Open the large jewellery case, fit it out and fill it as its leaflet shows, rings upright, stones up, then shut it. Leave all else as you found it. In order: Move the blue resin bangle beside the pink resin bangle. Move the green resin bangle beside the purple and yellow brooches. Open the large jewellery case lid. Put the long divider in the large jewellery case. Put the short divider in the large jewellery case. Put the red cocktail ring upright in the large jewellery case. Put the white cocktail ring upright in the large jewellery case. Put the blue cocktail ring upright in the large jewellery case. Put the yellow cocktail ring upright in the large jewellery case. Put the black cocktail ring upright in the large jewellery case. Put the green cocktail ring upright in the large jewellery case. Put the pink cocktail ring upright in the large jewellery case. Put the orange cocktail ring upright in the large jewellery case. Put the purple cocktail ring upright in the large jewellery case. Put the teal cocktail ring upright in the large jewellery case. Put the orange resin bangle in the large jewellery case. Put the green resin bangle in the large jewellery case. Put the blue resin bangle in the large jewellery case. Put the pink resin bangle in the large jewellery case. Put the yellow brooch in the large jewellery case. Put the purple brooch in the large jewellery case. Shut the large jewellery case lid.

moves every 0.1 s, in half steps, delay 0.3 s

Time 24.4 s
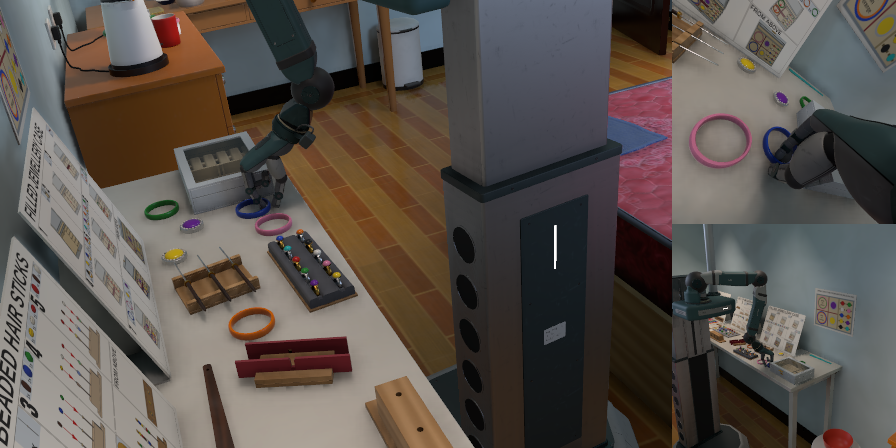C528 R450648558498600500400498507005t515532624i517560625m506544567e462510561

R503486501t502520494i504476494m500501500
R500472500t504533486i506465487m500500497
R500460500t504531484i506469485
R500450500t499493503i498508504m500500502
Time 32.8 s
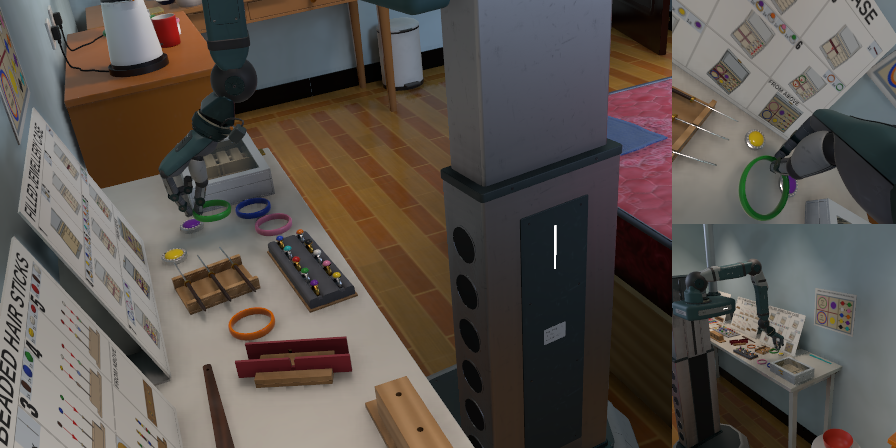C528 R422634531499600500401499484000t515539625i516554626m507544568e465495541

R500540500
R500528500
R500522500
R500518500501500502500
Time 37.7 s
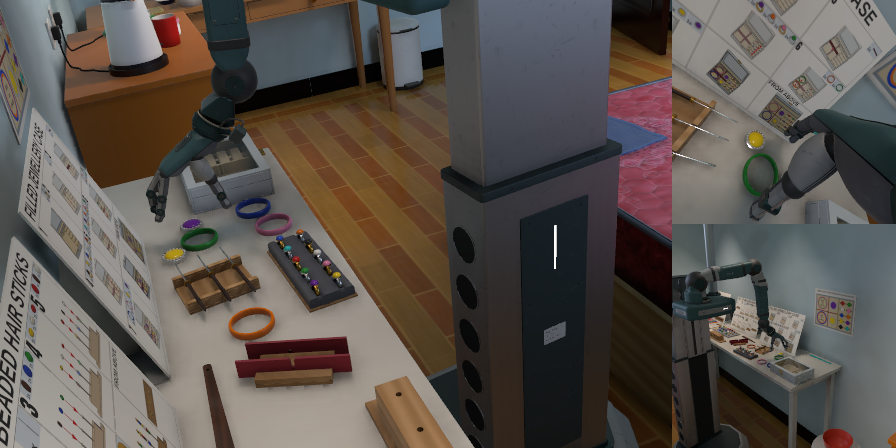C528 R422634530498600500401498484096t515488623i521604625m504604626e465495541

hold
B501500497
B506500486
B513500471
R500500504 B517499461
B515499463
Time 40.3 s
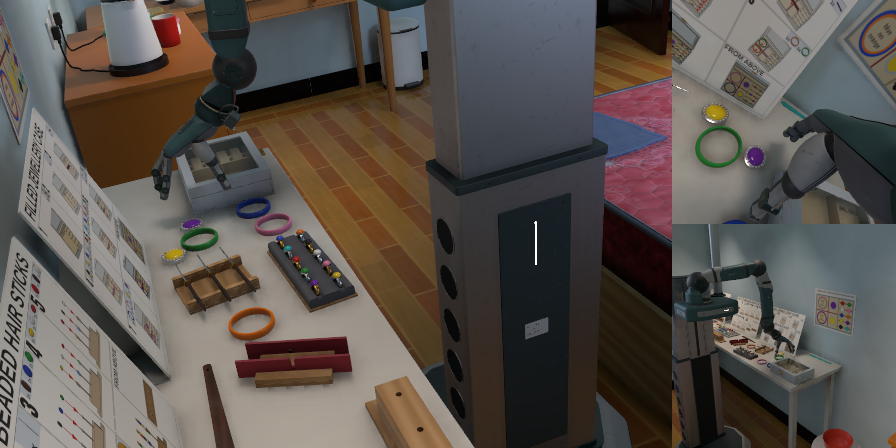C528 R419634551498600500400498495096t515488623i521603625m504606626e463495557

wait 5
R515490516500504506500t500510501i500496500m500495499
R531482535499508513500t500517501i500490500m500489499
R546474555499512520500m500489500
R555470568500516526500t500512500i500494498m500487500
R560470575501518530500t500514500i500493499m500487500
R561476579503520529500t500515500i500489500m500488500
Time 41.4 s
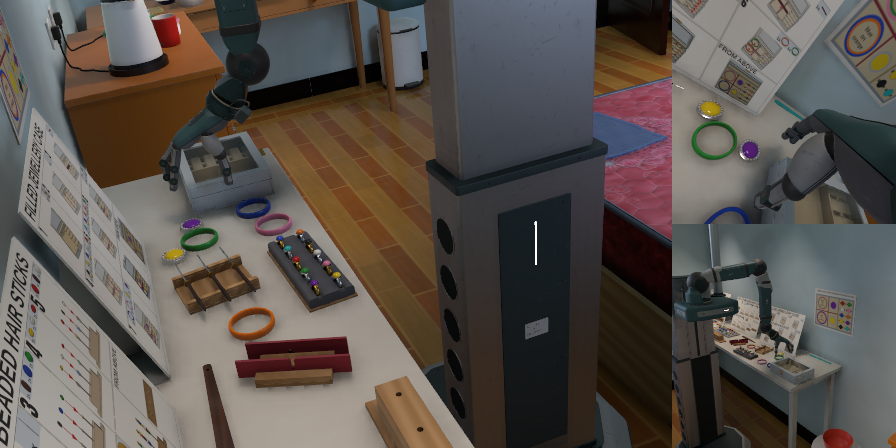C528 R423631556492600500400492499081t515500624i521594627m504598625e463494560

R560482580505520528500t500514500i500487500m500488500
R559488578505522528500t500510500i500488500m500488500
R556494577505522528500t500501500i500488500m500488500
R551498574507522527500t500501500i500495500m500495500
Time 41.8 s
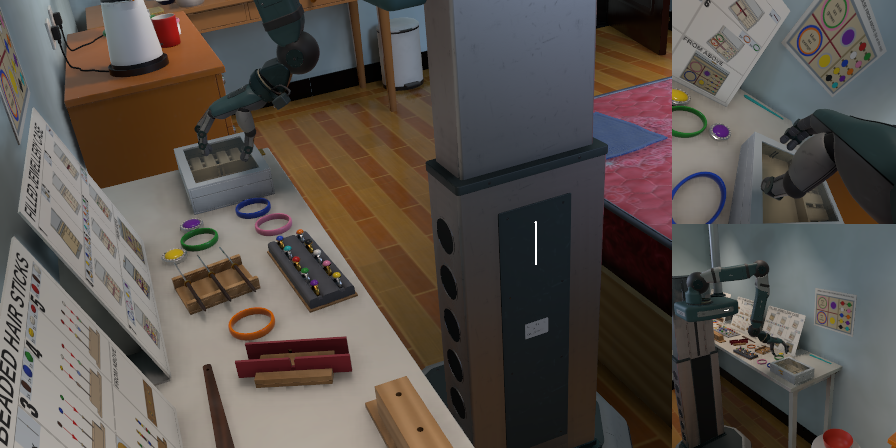C528 R435625572471596503405471512053t515516624i521584625m504584625e463495571

R549504575508524527500t500502500i500495500m500496500
R548510573510524526500m500499500
R545512570510524526500t501513497i500491498m500495499
R540512564511522522500t500504499i500497499m500498499
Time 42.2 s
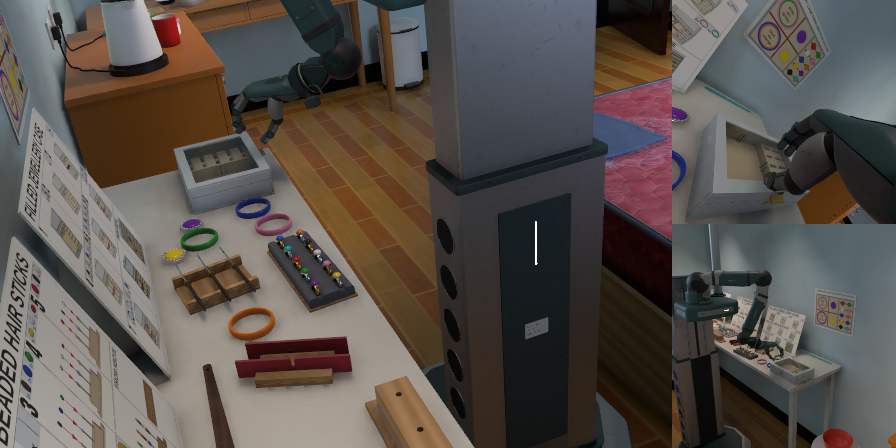C528 R445623588454588513416452525036t515521624i521572625m504572625e464506585

R533512549509516516500t501511498i500492499m500495499
R522508534507512512500t500494502i500504502m500501501
R510504520i500504501
hold
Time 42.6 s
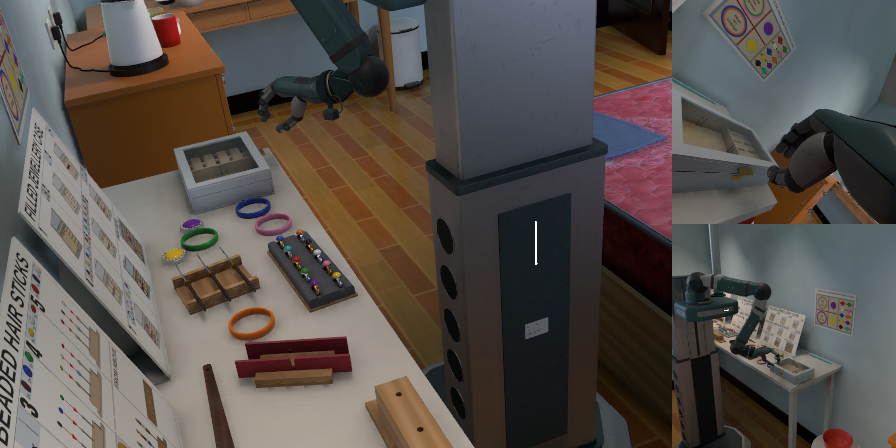C528 R454625603443577528430437534023t515529623i521566624m504569624e470522598

R501500502
hold
R500502500
R488520496500498500500
R476538493500494500500
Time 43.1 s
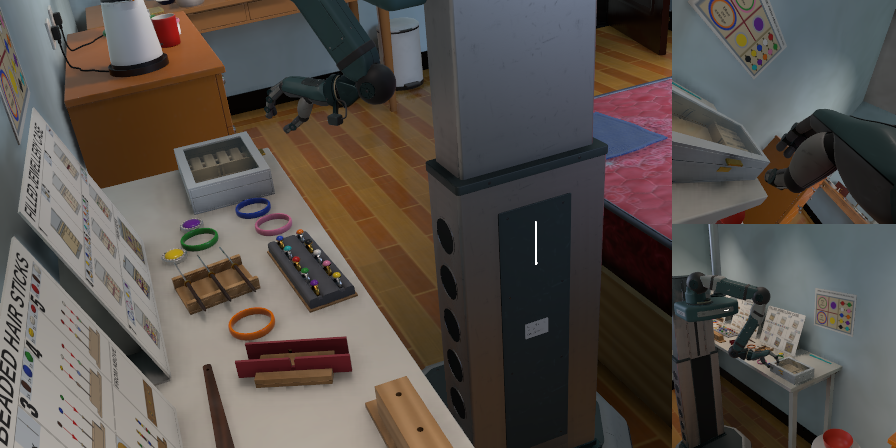C528 R456626606441574532434433535031t515524625i521570625m504569625e472526602

R465552488500492500500
R459554484500492500500
R461538483500492500500
R464516486499492498500
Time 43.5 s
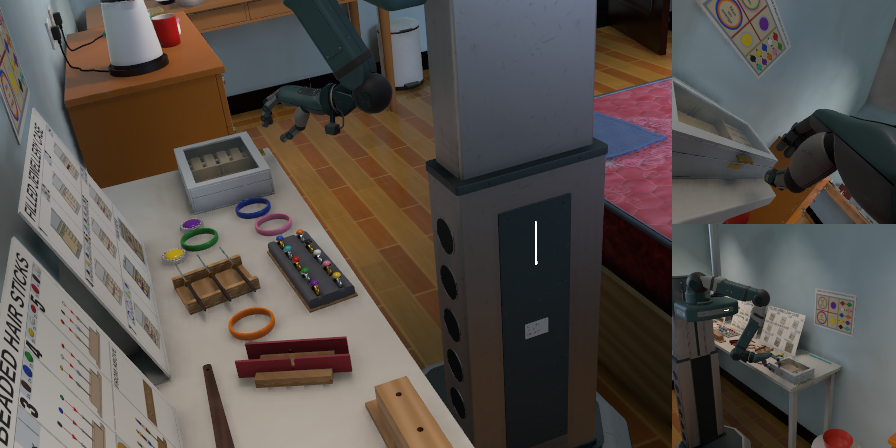C528 R452632605440574530434433533031t515524625i521570625m504569625e472530600

R472498490
R476480493497496497500
R478454494494496490500
R479430495493496483500t500501499
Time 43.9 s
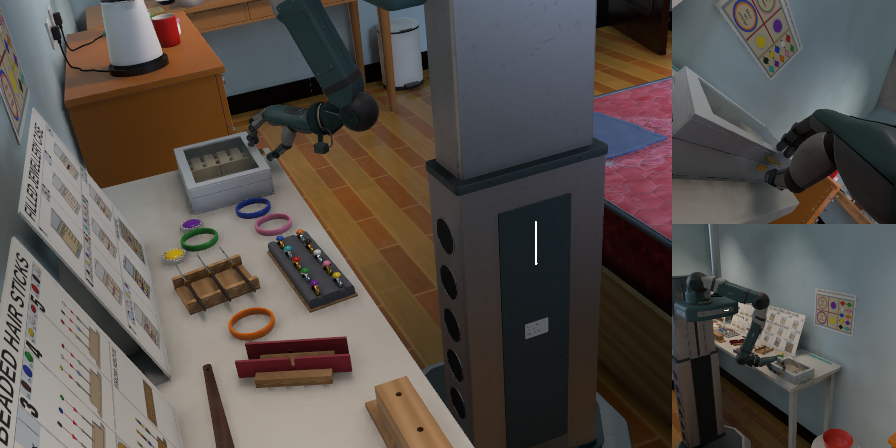C528 R444638602439574527432433529031t515524625i521570625m504569625e471535595

R474422495492496480500
R470426495490496476500t501502499
R467436494490496474500t501502500
R462444491489494472500
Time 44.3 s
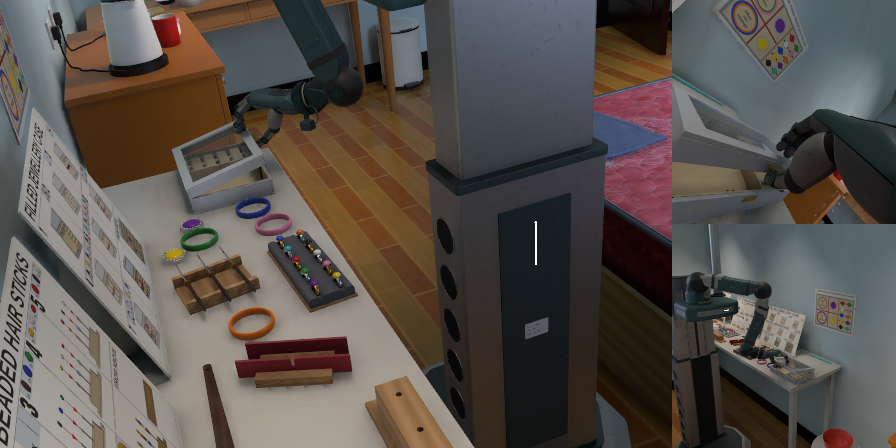C528 R439628601445581522425441530032t515522625i521570625m504569625e468521594

R460452490491494471500t500502500
R460456490491494471500
R457460489491494471500t500502500
R454466488491494471500t500502500
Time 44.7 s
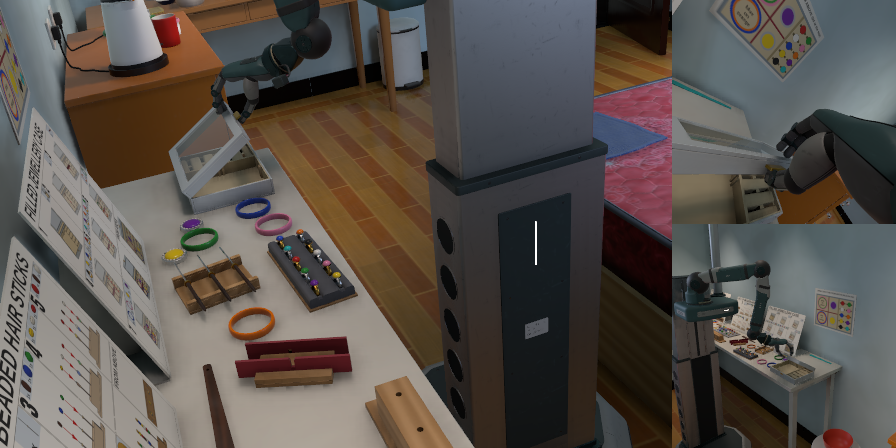C528 R432615599461591514414459531032t515523624i521570625m504570625e468494590

R454470486491494471500
R451472485491494471500
R451478485491494471500
R452482487491494471500
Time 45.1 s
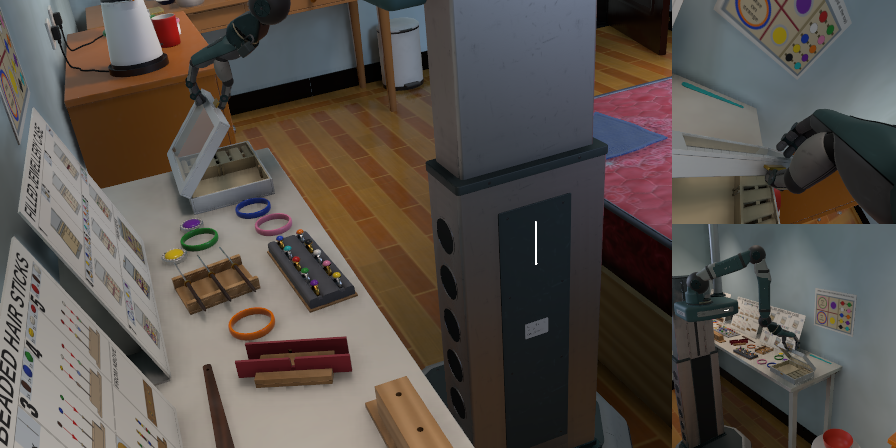C528 R424607596481598506406480529031t515524624i521570625m504570625e472476585

R451486485493494471500
R451490485493494471500
R451494485493496471500
R450496483493496471500t501500500
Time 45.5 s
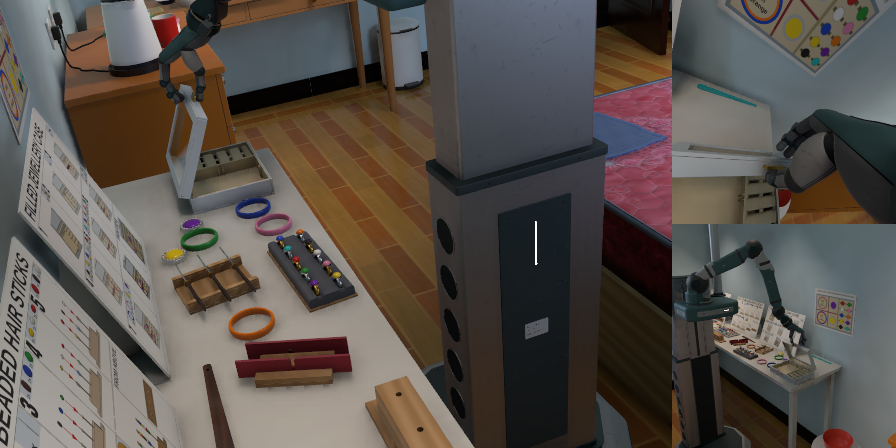C528 R414603593502600499403503525030t515524624i521570625m504570625e475469581

R448500482493494471500
R447504480495494472500
R445508481495494472500
R448510482495496472500
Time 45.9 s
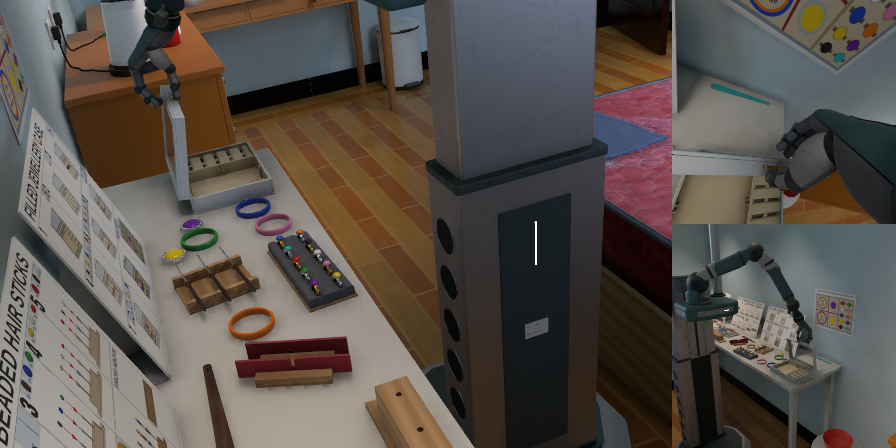C528 R403601589525597494406525521030t515525624i521570625m504570625e472472579

R453510484495496476500
R462506485496496480500
R472488490497498488500
R480468493500498494500t500499500
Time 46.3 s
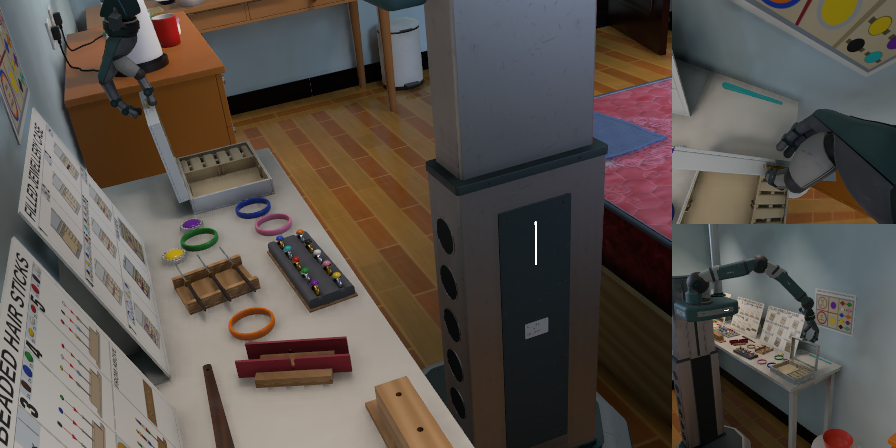C528 R393603585545589492413546516030t515525624i521570625m504570625e466488577

R485456495
R490460497
R496476500500500500500
hold
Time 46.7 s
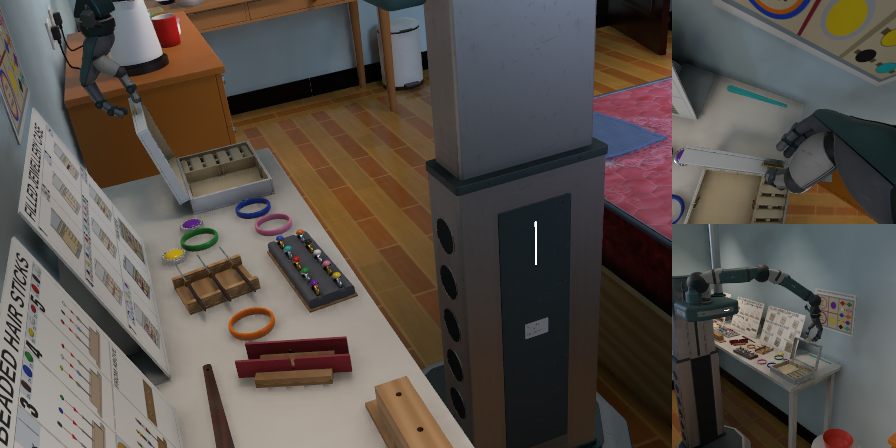C528 R387599583553584492417554513031t516524624i521570625m504570625e463500575

R500498500
hold
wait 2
R519490514500504506500t500505500i500495500m500495500
R540482529501508514500
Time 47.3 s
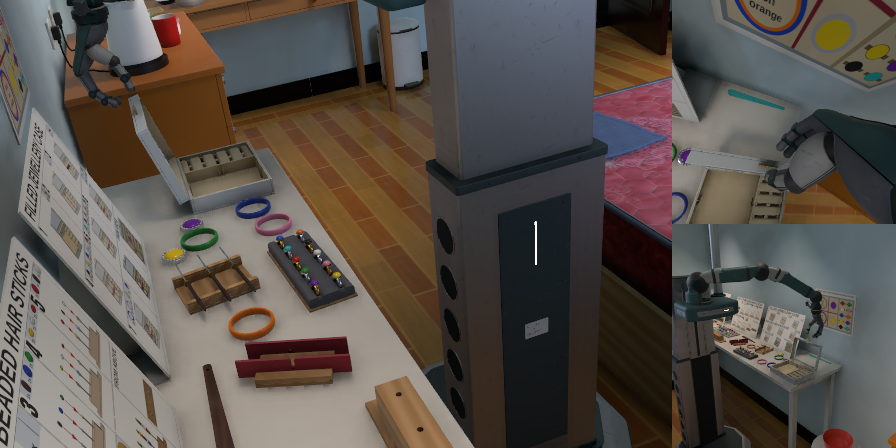C528 R386595583553584492417554513031t515524624i521570625m504570625e463498575

R568482540503512518500t500505500i500495500
R589490544502516516500t500504499m500498499
R598500547501518514500t500510498i500494499m500497499
R600508546503520512500t500502499i500498499m500499499
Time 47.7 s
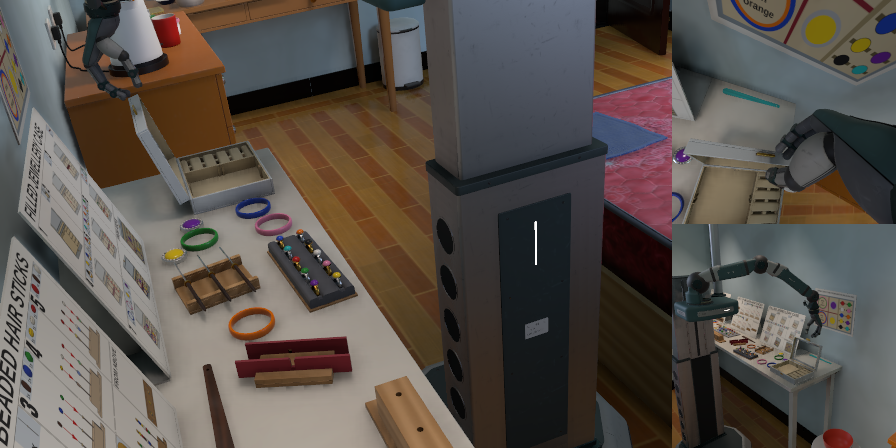C528 R392593587547588491414548517023t516528624i521566625m504566626e465488576

R602512546502520510500t500506499i500496499m500497500
R604514545501520508500t499495501i500503501m500501501
R603516543500522506500
R601518544500522506500
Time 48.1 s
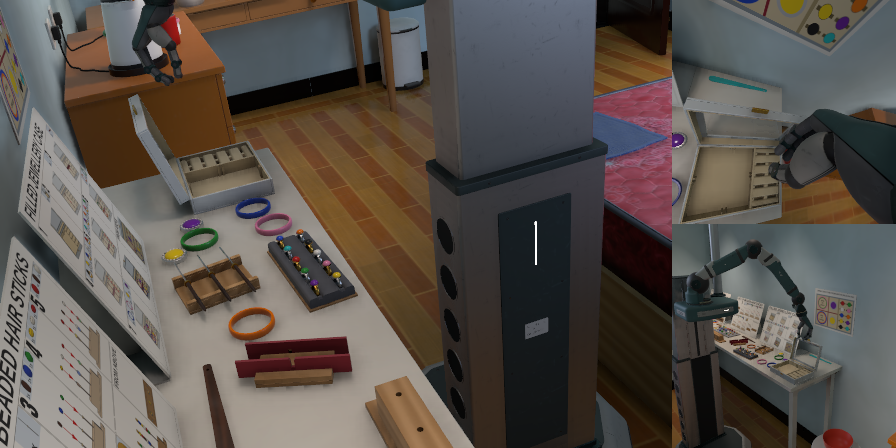C528 R412593597535593486412537530014t516534623i521561624m504563624e475469582

R599520544501524508500
R601520544501524508500
R601518544502524506500
R601520544502526506500
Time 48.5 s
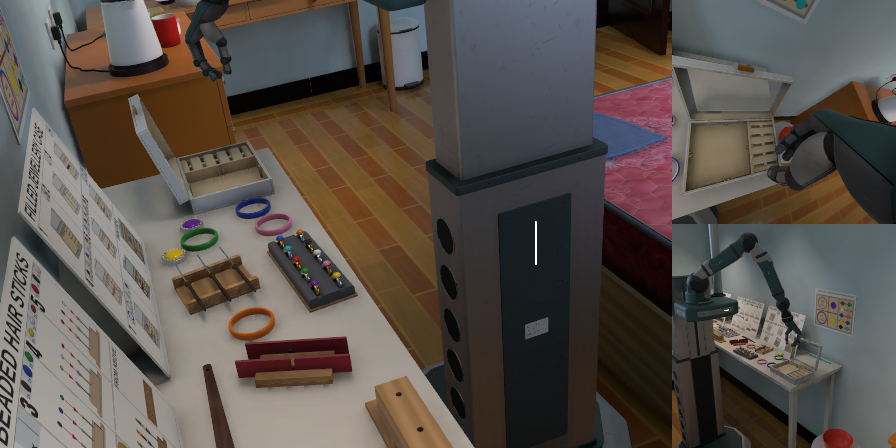C528 R433597605526595482416531545019t515530624i521564626m504564625e483460588

R601522542502528506500
R601522544502530506500
R603522543502532506500
R603522543502534506500
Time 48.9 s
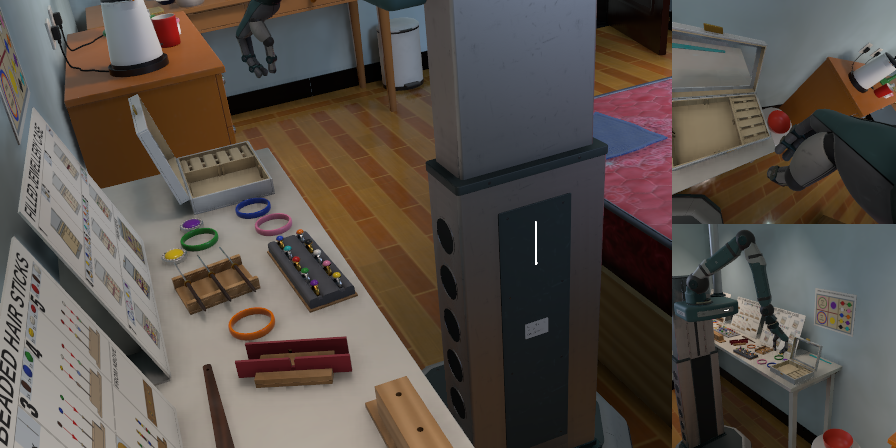C528 R455601614517596479425526561020t515529624i521564626m504564626e489458596

R601522542502534506500
R601520542504534505500
R600520540504536505500
R597520539504536505500
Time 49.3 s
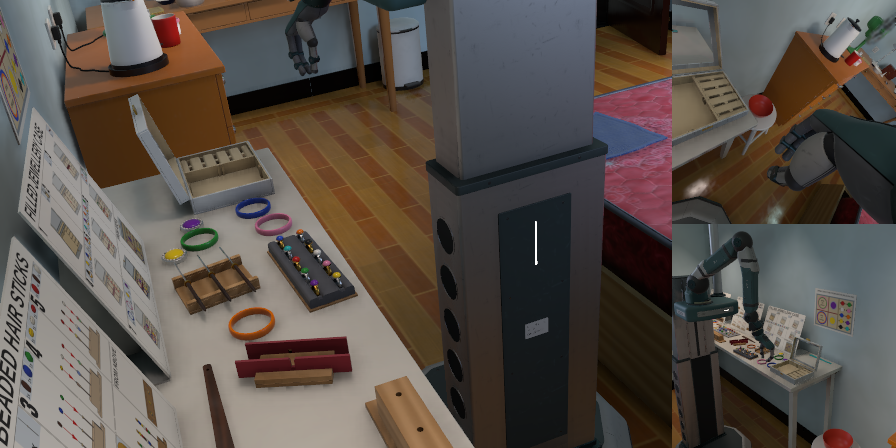C528 R476606622506597477441522578020t515529624i521564626m504564626e496460608

R595522538504536505500
R595520538503536503500
R592520537503536503500
R591520535504536505500
